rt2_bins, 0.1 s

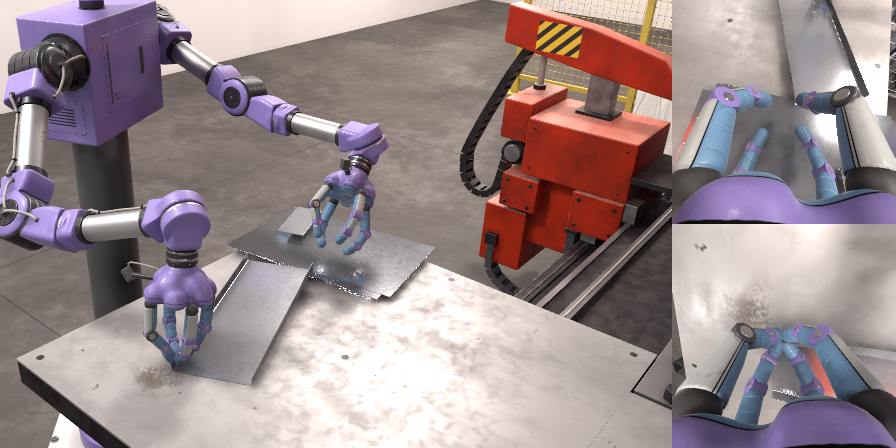R 548 -632 21, 1 -23 -97, 67 72 -16, 2, tips 0 -13 177, 12 -1 177, -1 9 176, -10 -1 179. L 721 -192 81, -10 -76 -64, -71 -40 58, 67, tips 0 37 179, 37 0 179, -1 -50 178, -40 0 179. Camera 1132 -1672 898, -23 86 -45, 96 28 4

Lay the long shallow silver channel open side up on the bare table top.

0 123 114 128 128 128 130 255 128 128 128 128 128 128 128 128 128 128 128 128 132 137 135 128 128 128 181 128 128 128 128 128 128 128 129 129 128 128 128
